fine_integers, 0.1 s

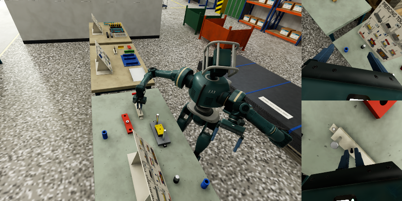R 359 -413 55, 0 -1 -100, 50 -87 1, 17. L 442 303 343, 66 12 -75, 18 -98 0, 104. Base. Camera 1081 326 1024, -58 -49 -65, -69 73 6
35935,-41332,5540,30291,8025,39,1744,44249,30288,34322,-28674,-2617,-10941,10361,0,0,0

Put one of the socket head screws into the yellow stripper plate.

35939,-41329,5544,30290,8026,56,0,44247,30292,34322,-28674,-2618,-10940,10361,-6,-6,0
